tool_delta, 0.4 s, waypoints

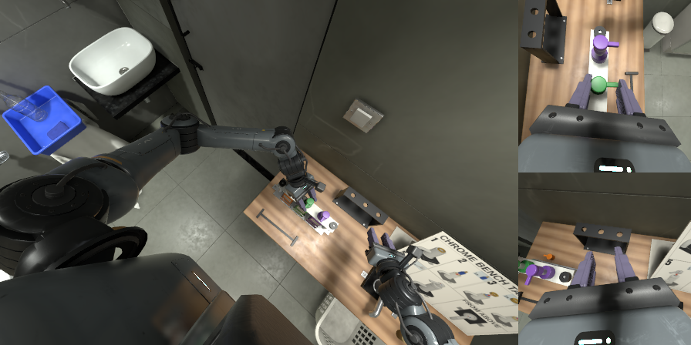R 405 699 10, 27 67 69, 93 0 -36, 36. L 184 733 128, 41 79 -46, -75 0 -66, 45. Base. Camera 1814, 0 95 32, 100 0 0

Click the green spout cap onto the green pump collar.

R500500500 L495500508500500500488 B500500500
